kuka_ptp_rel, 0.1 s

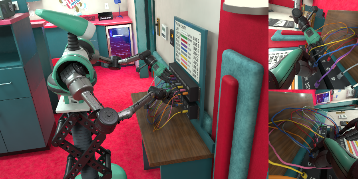R joints 39 48 -46 104 64 -41 -68, 559 -126 949, 71 -1 -70, 1 100 -1, 2, tips 15 34 125, 16 58 126, 7 45 64, -10 43 57, -21 42 52. L joints 55 31 -51 104 54 -58 -50, 558 1 1050, 69 -2 -73, 3 100 0, 1, tips 15 -36 125, 16 -60 127, 7 -44 65, -10 -42 57, -22 -41 52. Torso joints 317. Base. Camera 217 -1347 1638, 8 91 -41, 99 -13 -8

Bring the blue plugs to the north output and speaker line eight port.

R: PTP_REL {A1 -0.33, A2 0.19, A3 -0.09, A4 -0.51, A5 0.62, A6 0.62, A7 -0.94}
R: GRIP(0.1)
L: GRIP(0.0)
